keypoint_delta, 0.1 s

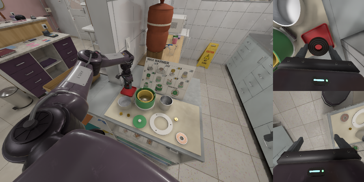R 516 353 61, 0 100 0, -83 0 55, 110. L -80 596 603, 0 100 -1, -61 1 80, 71. Base. Head 34 48. Camera 689, 0 75 67, 100 0 0

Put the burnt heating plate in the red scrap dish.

R500500500500500500500500500 L496524504501500496497501508 B500500500
